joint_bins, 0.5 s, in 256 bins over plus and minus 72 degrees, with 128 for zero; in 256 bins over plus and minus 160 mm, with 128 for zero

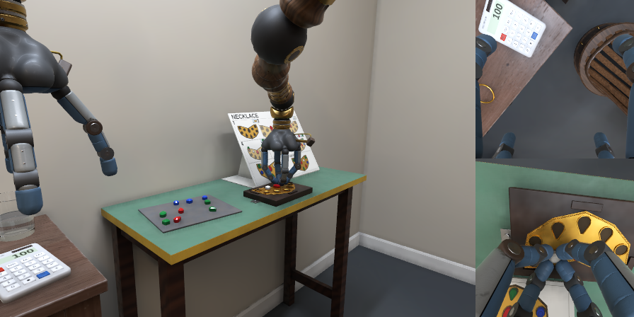R joints -10 51 83 61 -52 -77 -109, 698 -519 42, 0 0 -100, 56 83 0, 13, tips 0 -16 178, 16 0 178, 0 16 177, -16 0 178. L joints 72 50 -105 130 49 -105 148, 469 219 223, 0 0 -100, 0 -100 0, 195, tips 0 110 179, 110 0 179, 0 -110 179, -110 0 179. Torso joints 527. Camera -4 240 323, 76 -62 -20, -63 -78 0

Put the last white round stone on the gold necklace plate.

128 128 128 128 128 128 128 17 128 126 129 132 128 130 128 131 129 125 128 129 128 128 128 128 128 128 128 255 128 128 128 128 128 128 128 128 128 128 128 128 128
